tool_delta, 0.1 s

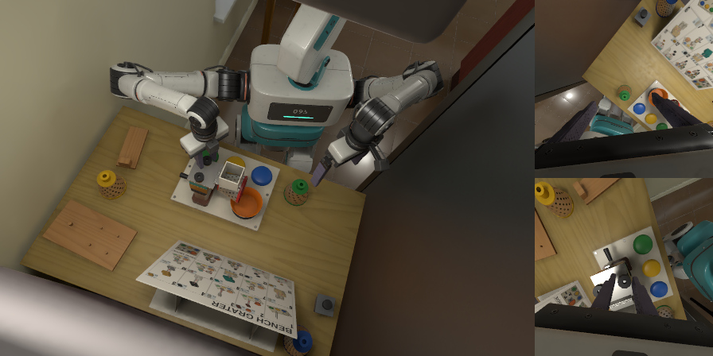R -64 967 482, 0 100 1, 77 0 64, 37. L 293 812 397, 0 100 0, -85 0 -52, 128. Base. Camera 1171, 12 91 40, 99 -13 0

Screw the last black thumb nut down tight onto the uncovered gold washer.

R500500499500500450500 L500500500 B500500500
